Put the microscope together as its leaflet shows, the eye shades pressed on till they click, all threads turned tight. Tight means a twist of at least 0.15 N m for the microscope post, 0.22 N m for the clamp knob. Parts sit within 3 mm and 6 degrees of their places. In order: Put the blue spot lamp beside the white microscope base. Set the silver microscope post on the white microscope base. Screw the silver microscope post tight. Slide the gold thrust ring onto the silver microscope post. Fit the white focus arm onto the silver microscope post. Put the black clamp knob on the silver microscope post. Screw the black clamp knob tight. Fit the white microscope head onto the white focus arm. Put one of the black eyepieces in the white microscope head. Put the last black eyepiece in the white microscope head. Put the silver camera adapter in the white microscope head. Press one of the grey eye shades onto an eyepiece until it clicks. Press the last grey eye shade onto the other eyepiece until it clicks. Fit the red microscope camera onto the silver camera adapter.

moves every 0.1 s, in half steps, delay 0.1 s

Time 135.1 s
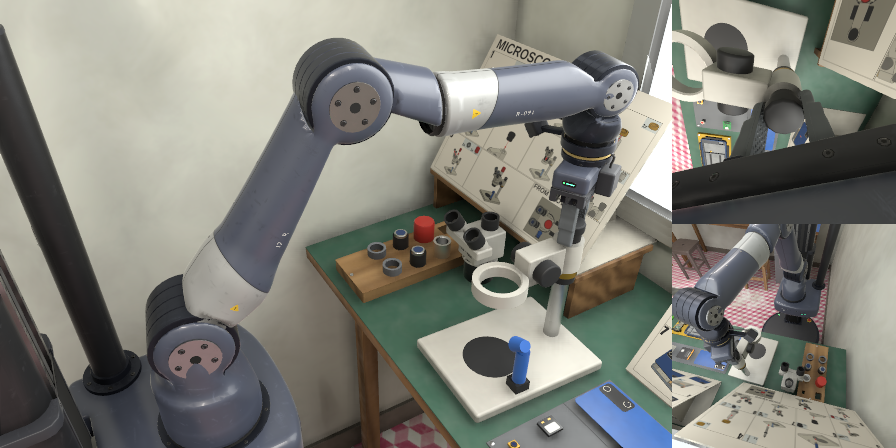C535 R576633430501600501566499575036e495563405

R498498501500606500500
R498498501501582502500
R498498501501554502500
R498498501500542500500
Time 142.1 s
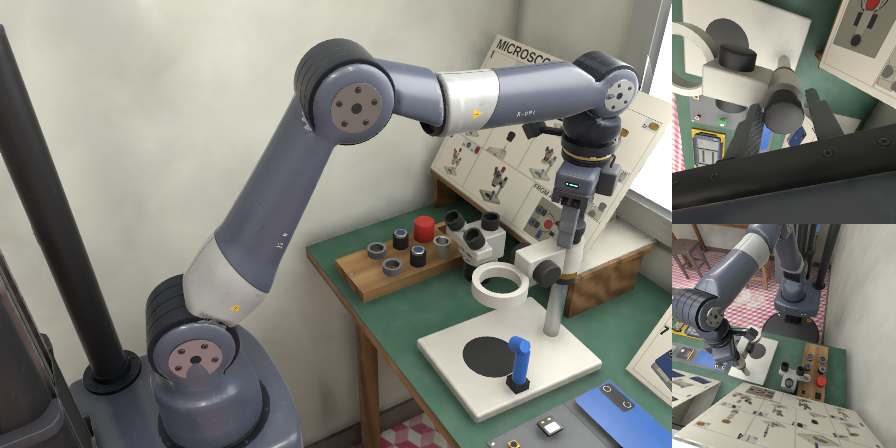C535 R576634430500600501544499590046e496563405

R499498498502472499500
hold
hold
R497500499499502498460
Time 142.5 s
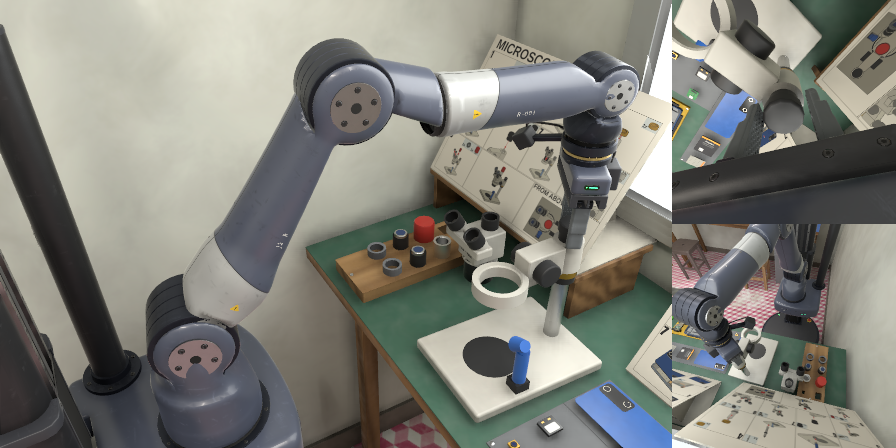C535 R576634430500600501513499599046e495563405

R497500499499502498460
R499498498500500500460
R500498500500500500490
R500498500500502500490
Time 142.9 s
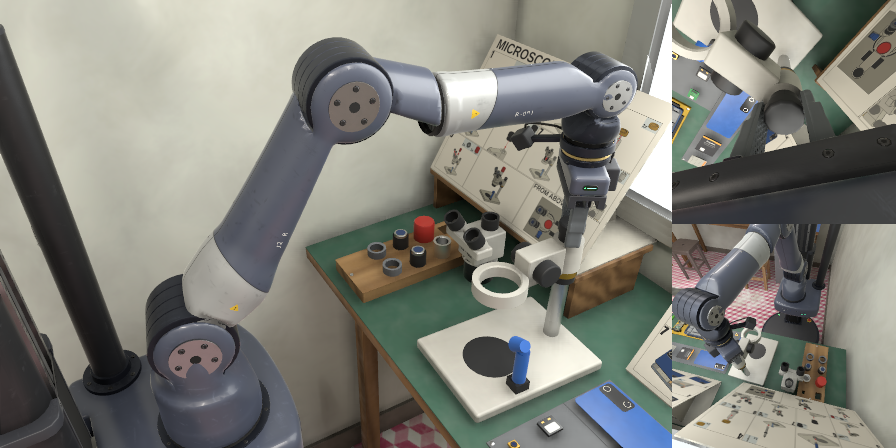C535 R576634430501600501514499599036e495563405

R500498500500536500490
R500498500500578500490
R500498500500598500500
R500498500500602500500
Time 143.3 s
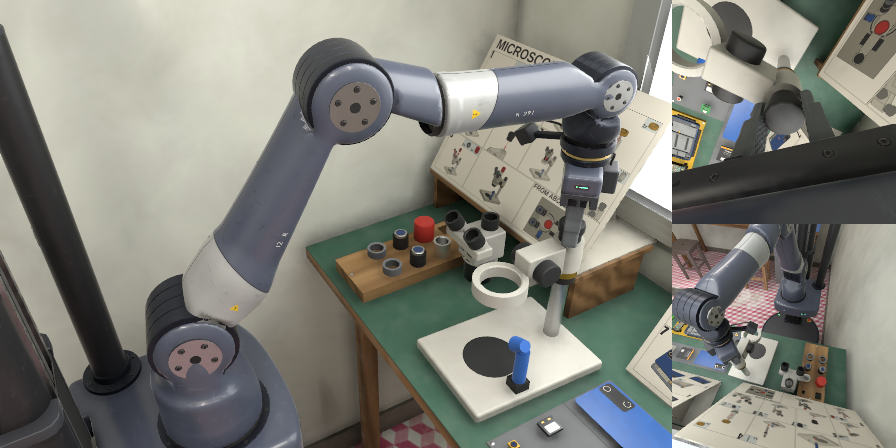C535 R576634430500600501541499591036e495563405

R499498498500604500500
R499498498500604500500
R499498498500606500500
R497498499500604500500
